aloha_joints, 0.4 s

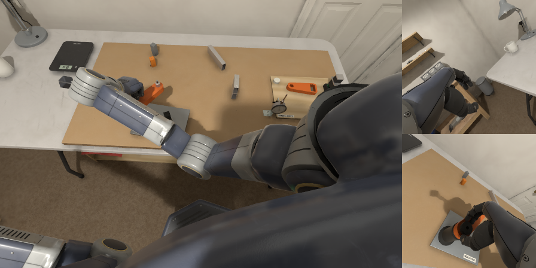R joints -35 43 -2 67 -34 -98 68, 554 3 167, 0 1 -100, 77 -64 0, 35, tips 16 22 124, 24 73 125, 6 72 125, -10 43 56, -22 42 51. L joints -3 11 46 112 5 -53 -13, 470 486 231, 42 29 -86, -71 -50 -51, 40, tips 15 -19 125, 24 -74 125, 6 -74 126, -10 -40 66, -21 -39 59. Torso joints 620. Base. Head -27 63. Camera 89 -27 708, 40 -21 -89, -46 -89 0
[-0.045, 0.194, 0.797, 1.947, 0.085, -0.921, -0.229, 0.42, 0.015, -0.019, 0.125, 0.024, -0.074, 0.125, 0.006, -0.074, 0.126, -0.010, -0.040, 0.066, -0.021, -0.039, 0.059, -0.605, 0.748, -0.040, 1.174, -0.601, -1.714, 1.185, 0.36, 0.016, 0.022, 0.124, 0.024, 0.073, 0.125, 0.006, 0.072, 0.125, -0.010, 0.043, 0.056, -0.022, 0.042, 0.051, 0.620, 0.000, 0.000, 0.000, -0.475, 1.099]

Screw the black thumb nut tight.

[-0.044, 0.196, 0.797, 1.944, 0.084, -0.919, -0.229, 0.42, 0.015, -0.020, 0.125, 0.024, -0.074, 0.125, 0.006, -0.074, 0.126, -0.010, -0.040, 0.066, -0.022, -0.039, 0.059, -0.402, 0.567, -0.071, 1.464, -0.133, -1.401, 0.273, 0.45, 0.015, 0.018, 0.124, 0.024, 0.074, 0.125, 0.006, 0.076, 0.125, -0.010, 0.040, 0.064, -0.021, 0.039, 0.057, 0.620, 0.000, 0.000, 0.000, -0.474, 1.099]
